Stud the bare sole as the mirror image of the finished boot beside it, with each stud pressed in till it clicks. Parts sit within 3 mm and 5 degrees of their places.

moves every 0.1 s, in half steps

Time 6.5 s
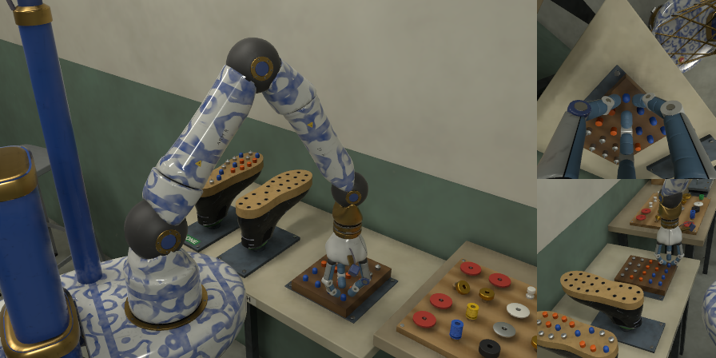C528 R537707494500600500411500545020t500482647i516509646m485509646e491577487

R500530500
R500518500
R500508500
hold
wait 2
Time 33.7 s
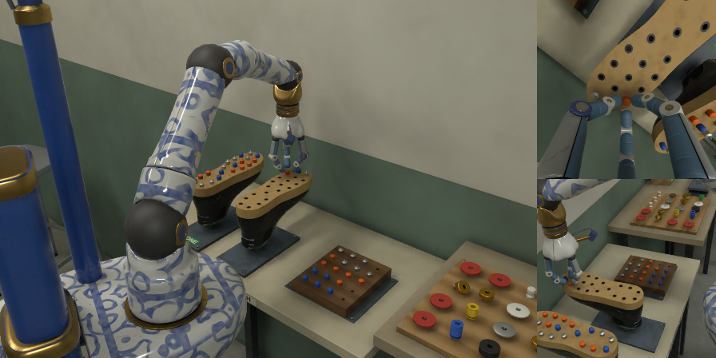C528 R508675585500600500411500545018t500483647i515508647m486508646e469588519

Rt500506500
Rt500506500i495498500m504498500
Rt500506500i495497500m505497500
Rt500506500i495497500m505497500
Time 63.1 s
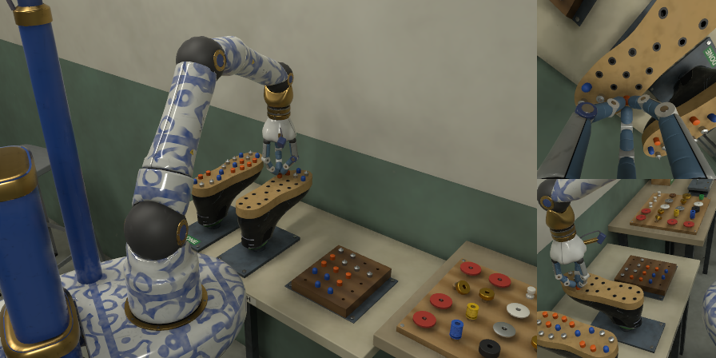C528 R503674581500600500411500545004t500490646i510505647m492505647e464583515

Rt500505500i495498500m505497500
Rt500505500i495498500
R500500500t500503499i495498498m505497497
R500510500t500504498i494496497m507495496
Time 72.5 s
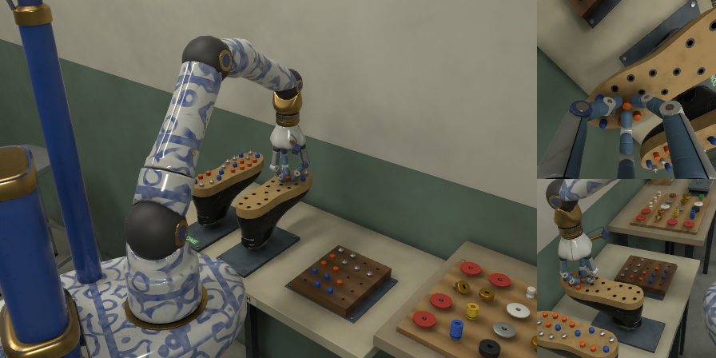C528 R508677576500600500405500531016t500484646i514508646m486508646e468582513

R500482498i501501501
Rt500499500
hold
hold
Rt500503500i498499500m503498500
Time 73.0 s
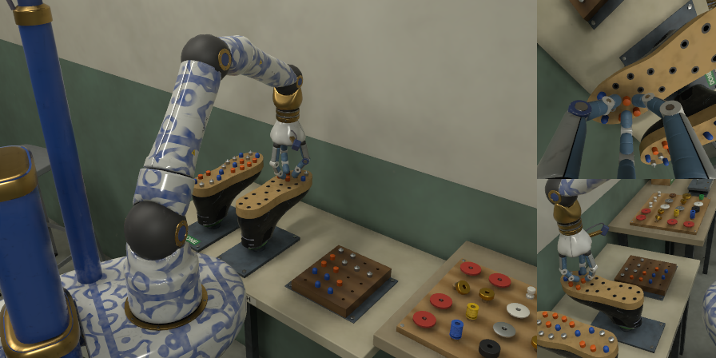C528 R508674576500600500405500531019t500483647i515509647m485509647e467581513

Rt500505500i496498500m505497500
Rt500505500
Rt500505500i495498500m505497500
Rt500505500i495497500m505497500
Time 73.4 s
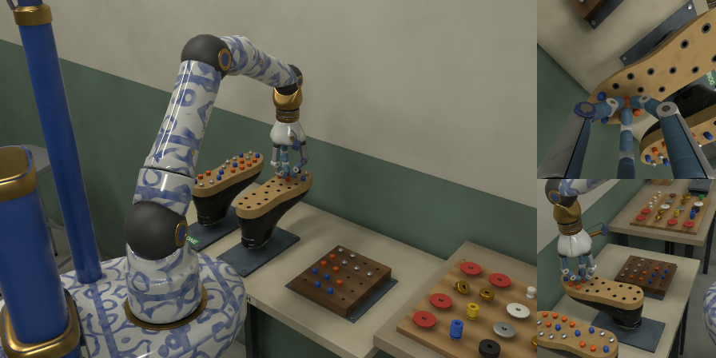C528 R508674576500600500405500531009t500488647i512507647m489506647e467581513

Rt500505500m505497500
Rt500505500i495497500m505497500
Rt500505500i495497500m505498500
R500502500t500504498i495497498m506497497
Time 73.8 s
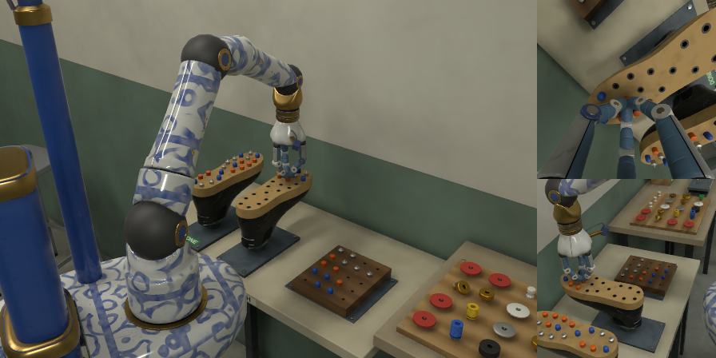C528 R508675576500600500405500531000t500493648i507504648m493504648e467581513

R500510500t500506498i494496497m507496496
R500520500t500506497
R500528498t500511495i488493493m513492493
R500536498t500511494i487493492m514492492
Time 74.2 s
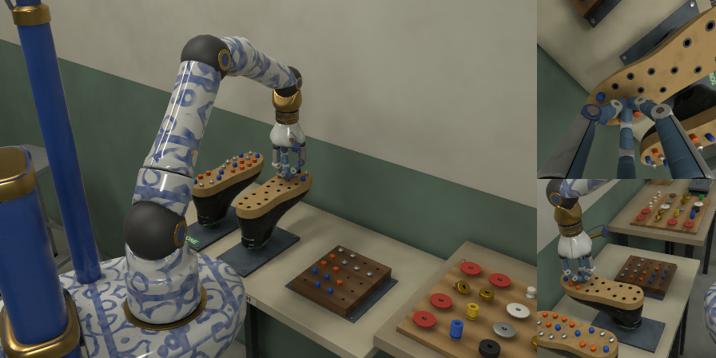C528 R508676576500600501405500531000t500493647i507504647m494503647e468582513

R502536499t500512494i486492492m515491491
Rt500513493i485492491m516491490
Ri483491490m517490490
Rt500514492i482490489m518490488
R502530499
R502510499t500508495i488494492m512493492
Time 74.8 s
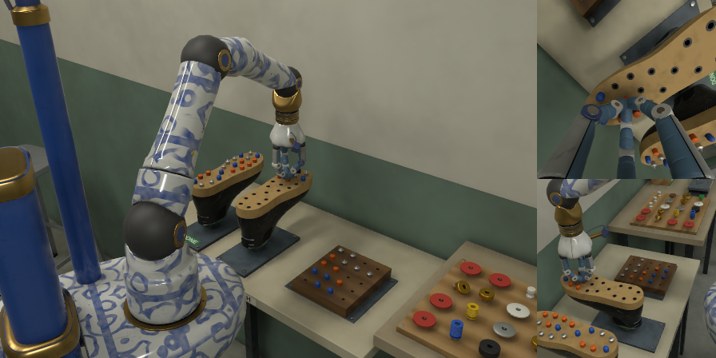C528 R508676576500600501405500531000t500494647i507504647m494503647e468582513

R503486495t500497498i499500497m500500497
R515468481t500489500i507505500m492505500
R527458463t500489500i509505500m491505500
R542472444500502500500e505476470
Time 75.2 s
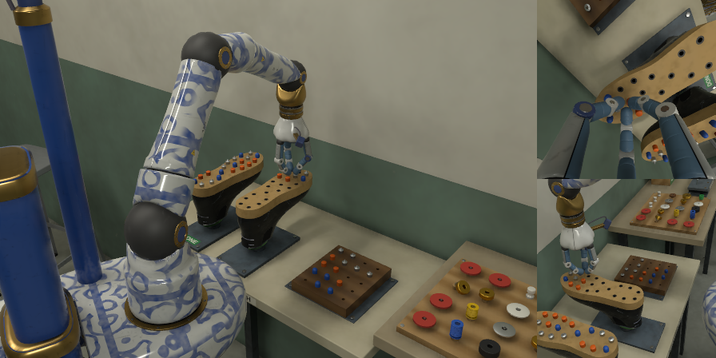C528 R510671573500600500405500531006t500488646i509505646m491505646e468579509

R556488429500504500500e509478469
R560502422m498501500
R560512420500504500500
R560522422498504500500
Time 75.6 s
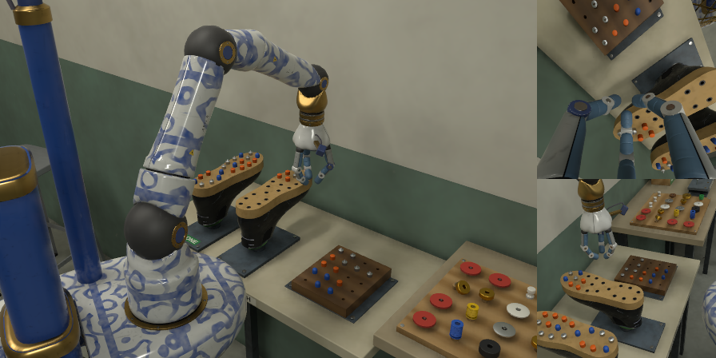C528 R524670555500600500406500533019t500482646i515509646m485509647e472575502

R559530426498504500500
R557536425
R555538427500504500500
R554542429
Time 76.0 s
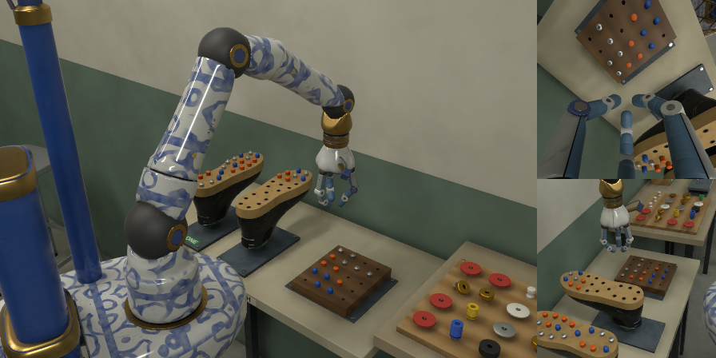C528 R536677539500600500407500536019t500482646i515509646m485509647e479575498

R554546429500504500500e534516494
R554548431
R549552434499504498500
R548560437499504498500
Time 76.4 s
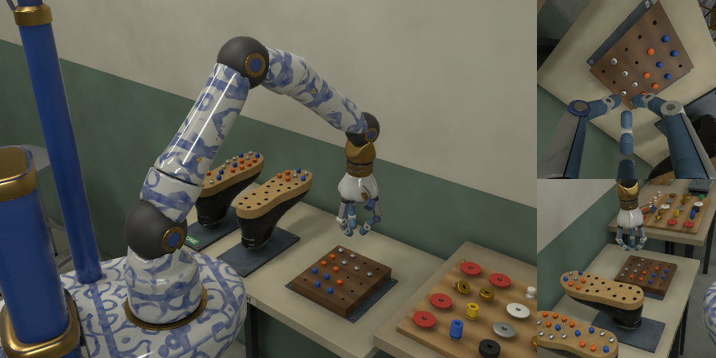C528 R548688523500600500408500538019t500482646i515509646m485509647e487579496

R542566444500502500500
R530566460500502500500
R518562476
R507552489500502498500
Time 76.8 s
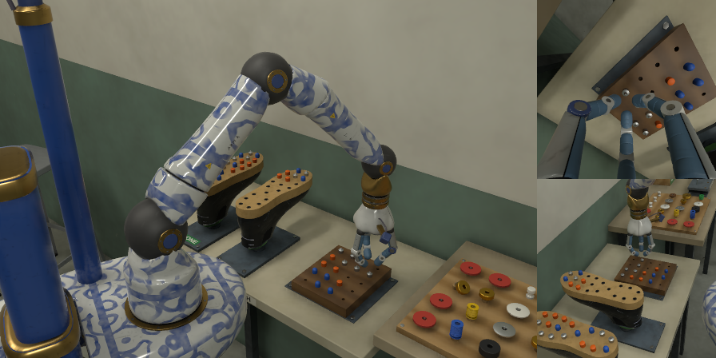C528 R555703514499600499408500540019t500482646i515509646m485509647e498587495

R501542496
R500528500
R500518500
R500508500
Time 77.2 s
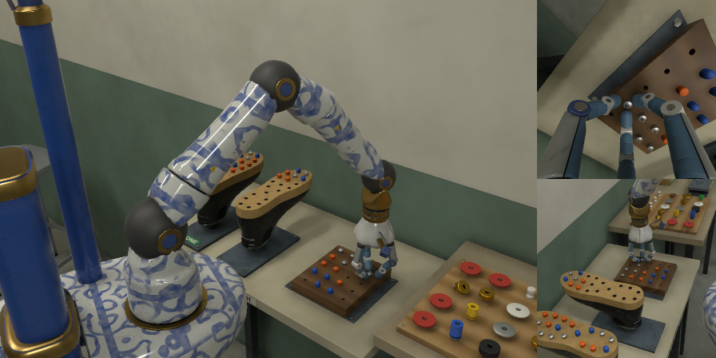C528 R555710514500600500408500540019t500482646i515509646m485509646e500590496

hold
hold
Rt500504500i496498500m504498500
hold
Rt500504500
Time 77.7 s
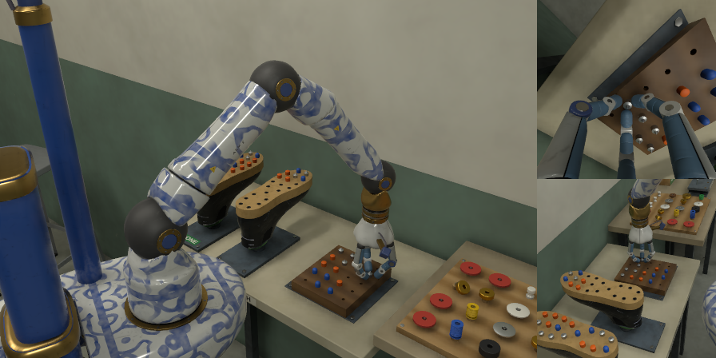C528 R555710514500600500408500540014t500485646i513508646m487508646e500590496

Rt500504500i496498500m504498500
Rt500504500i496498500m504498500
Rt500504500i501500500m502499500
Rt500501499i497498498m503498498
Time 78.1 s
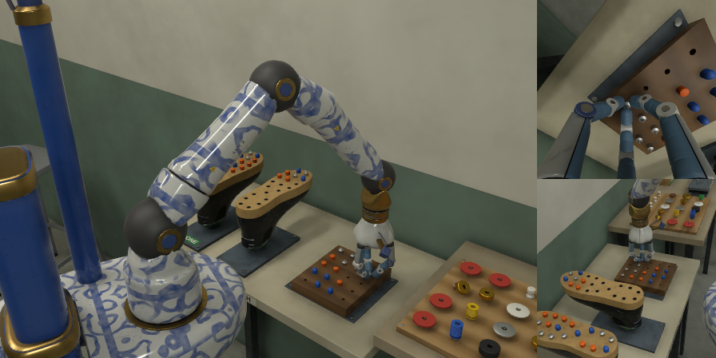C528 R555710514500600500408500540010t500488647i512507647m489507647e500590496

Rt500504497i493496496m507496496
Rt500507495i488493493m511494493
Rm510494494
R500496500i490494494
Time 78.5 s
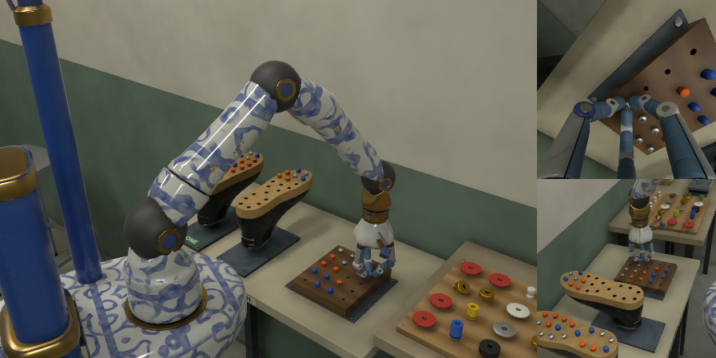C528 R555710514500600500408500540007t500489645i511506646m490506646e501590496

R500488500t500507497
R500474500i490495495e487488503
R500460500
R494448507
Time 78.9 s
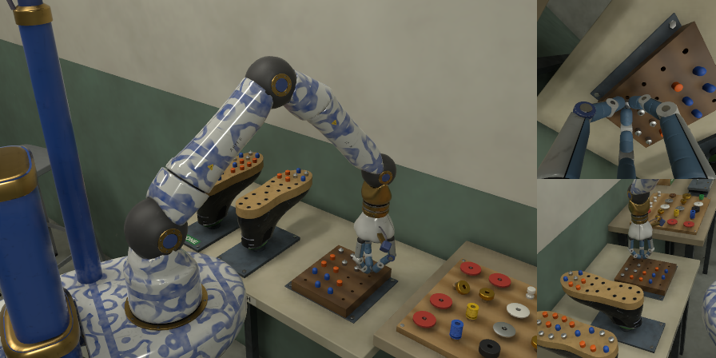C528 R555705514500600500408500540007t500489646i511506646m490506646e498587496

R488434516
R475426535
R460426554
R451432568
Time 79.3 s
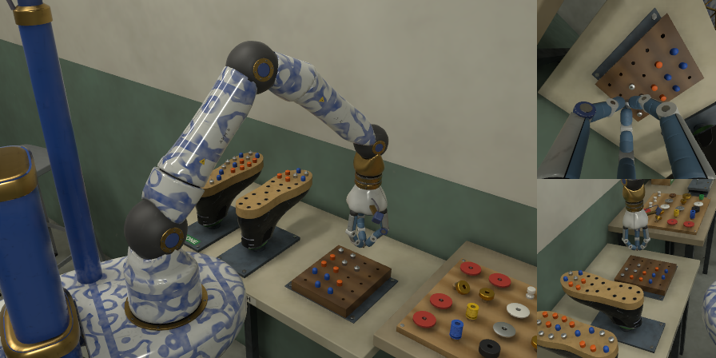C528 R550689521500600500408500540007t500489646i511506646m490506646e489580495

R445440575
R442446579e452484519
R442450581
R441454583
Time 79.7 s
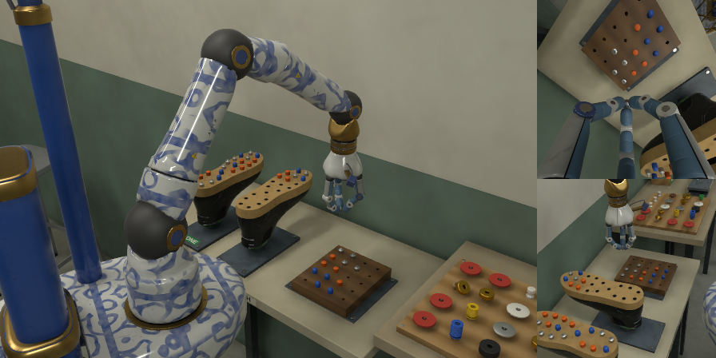C528 R537677538500600500408500540007t500489646i511506646m490506646e478575499

R441458583
R439462584
R436470585
R439484584
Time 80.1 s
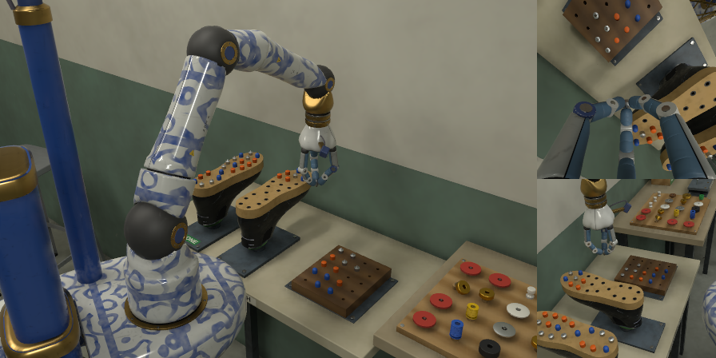C528 R525669555500600500408500540007t500489646i511506646m490506646e472575503

R444500577
R457514560500500500500e483520535
R473524537
R485520519
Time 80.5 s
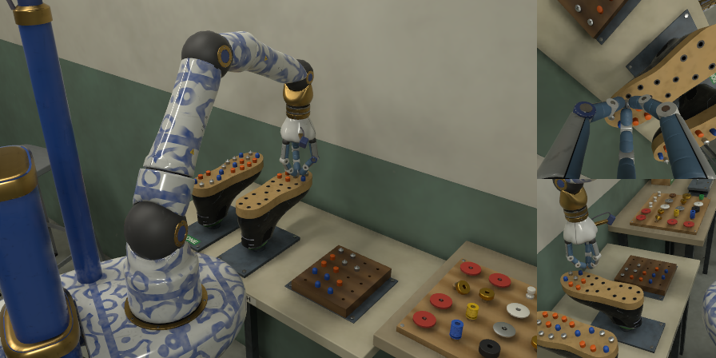C528 R514670570500600499408501540007t500489646i511506646m490506646e468579510

R495510505
hold
hold
hold
hold
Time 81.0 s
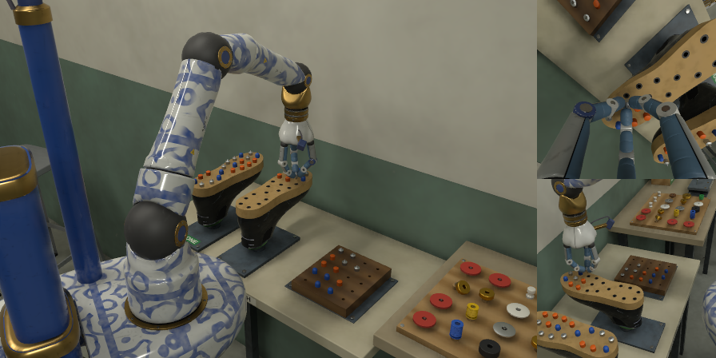C528 R513672571500600500408500540007t500489646i511506646m490506646e468580511

R500510500
R500522500
R502524500
R500518498
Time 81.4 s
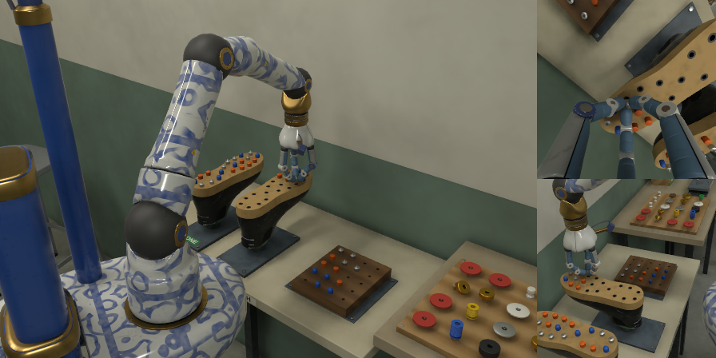C528 R514676571500600500408500540007t500489646i511506646m490506646e469581512

R500508498
R500502500
hold
hold
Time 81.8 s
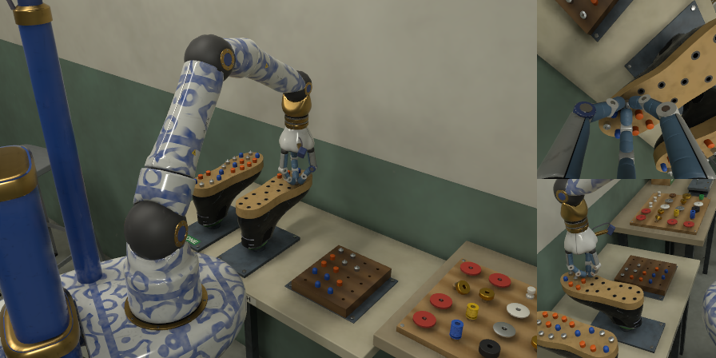C528 R514677571500600500408500540007t500489646i511506646m490506646e469581512

Rt500510494i486492491m514493492
Rt500521488i474485480m526486481
R500506500t500531477i463479463m536479464
R500514500t500531477i462479462m537479463
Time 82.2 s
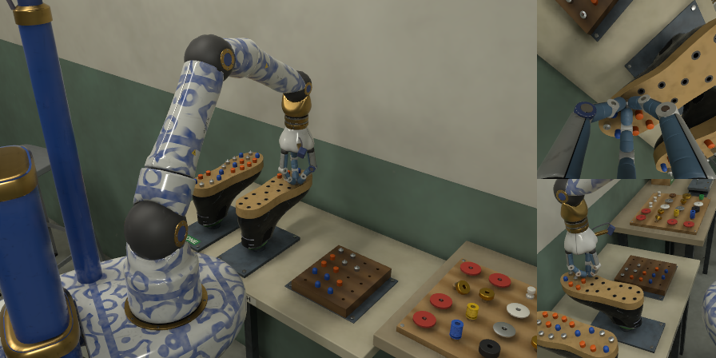C528 R514677571500600500408500540003t500491645i509505645m492505645e469581512

R500522500t500527480i465481467m533481468
R500532500t500520487i470482473m530483473
R500532500t500518488i472484476m527484476
Rt500516490i475485480m524485480
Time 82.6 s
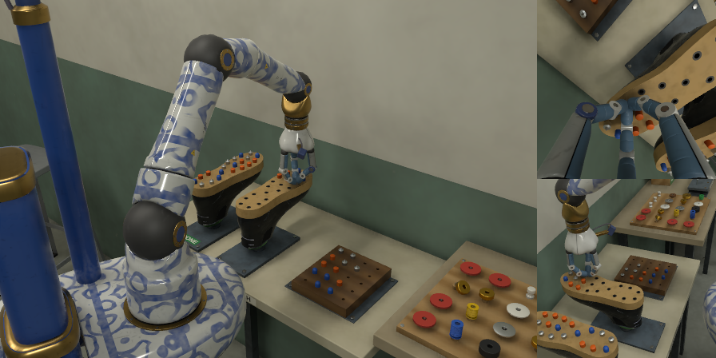C528 R514677571500600501408500540000t500494643i508505644m493505644e470581512

Rt500512493i479488485m520488485
Rt500509495i483490489m516491489
R500528500t500505498i489494494m510494494
R500514500t500502499i496498498m504498498
R500500500t500501500i500500501m500500501
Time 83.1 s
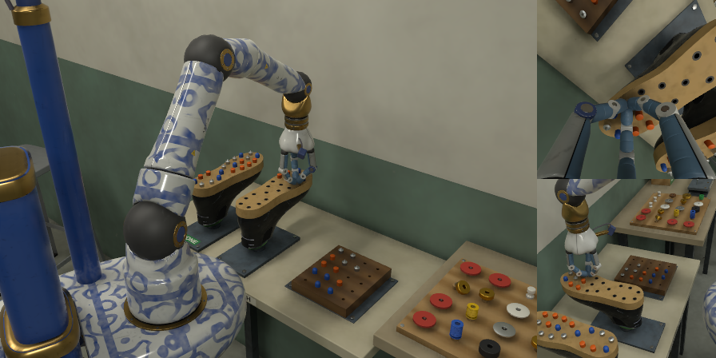C528 R514677571500600500408500540002t500493643i509505644m492505644e469581512

R500498500t500500499i501500500m499500500
R500496500t500499500i501501500m499501500
R500486500t500498499i502501499m498501499
R500474498t500498500
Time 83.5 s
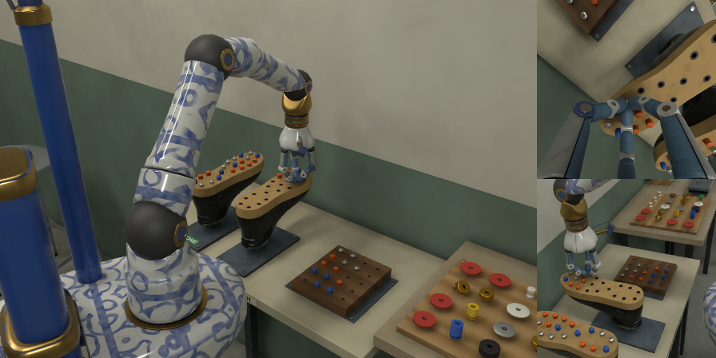C528 R514676571500600500408500540005t500491643i510506645m491506644e469581511

R509464480500502500500t500495502i503502501m496502501
R518462459500506500500t500494503i503502502m496502502
R528474433500508500500t500494503i503502502m496502502
R537494412500510500500t500495501i503501501e502472459
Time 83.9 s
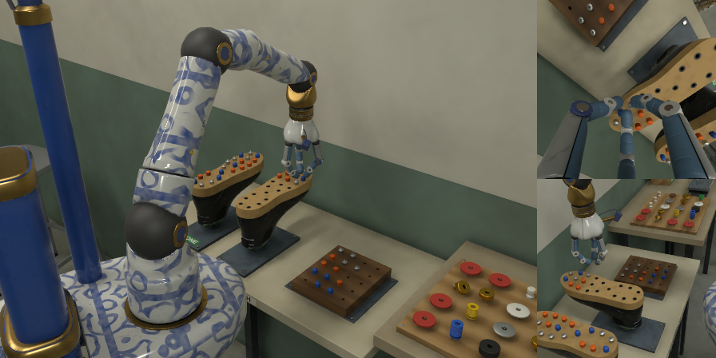C528 R517669562500600500410500543014t500485645i513508646m487508646e469576505

R541516405500512502500t500497501i502501501m498501501e505480464
R538532408500510502500
R537544412498510500500
R537554416498512500500
